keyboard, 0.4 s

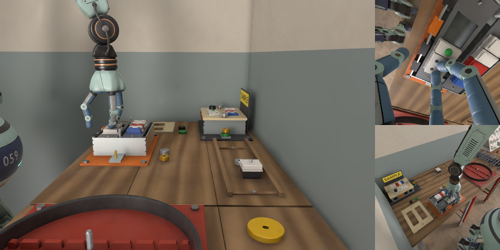R -217 190 781, 2 100 0, 100 -2 0, 38, tips 0 -60 147, 9 2 145, -11 3 145. Base. Camera 271, 0 24 97, 100 0 0

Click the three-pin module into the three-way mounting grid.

> d23 r33 s9 q5 middle 0 -1 -2
